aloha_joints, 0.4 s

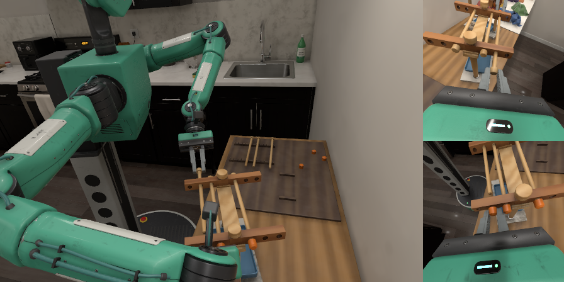R joints 96 96 -103 82 133 -98 71, 387 -617 1032, -6 71 -71, 100 8 0, 17. L joints 106 -10 -117 108 14 -23 -82, 362 -315 1031, 7 -84 -53, -100 -8 0, 17. Torso joints 680. Base. Camera 427 -956 1504, -3 86 -51, 100 -2 -8
[1.855, -0.181, -2.035, 1.892, 0.242, -0.404, -1.425, 0.15, 1.671, 1.682, -1.806, 1.429, 2.318, -1.703, 1.241, 0.15, 0.680, 0.000, 0.000, 0.000]

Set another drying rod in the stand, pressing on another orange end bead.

[1.883, -0.213, -2.038, 1.859, 0.275, -0.380, -1.419, 0.00, 1.669, 1.681, -1.806, 1.431, 2.317, -1.706, 1.236, 0.00, 0.680, 0.000, 0.000, 0.000]
